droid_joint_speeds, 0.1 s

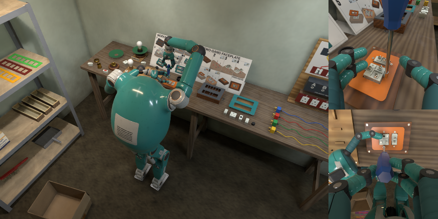R joints 136 32 -99 85 124 -74 159, 450 62 1043, 3 3 -100, 7 -100 -3, 12, tips 0 -15 145, 12 17 146, -12 12 146. L joints 25 39 -12 120 80 -52 53, 456 72 914, 38 -87 -33, -92 -39 -1, 50, tips 0 34 145, 12 -33 147, -12 -33 147. Torso joints 450. Base. Camera -874 -666 2171, 59 34 -73, 50 -87 0

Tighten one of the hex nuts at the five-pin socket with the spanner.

[-0.01, 0.02, 0.07, -0.01, -0.02, -0.07, -0.25, 1.00, 0.000, 0.000, 0.000, 0.000, 0.000, 0.000, 0.000, 0.000, 0.000, 0.00, 0.00, 0.00, 0.01, -0.01, 0.00, 0.01, 0.60, 0.000, 0.000, 0.000, 0.000, 0.000, 0.000, 0.000, 0.000, 0.000, 0.000, 0.000, 0.000, 0.00]
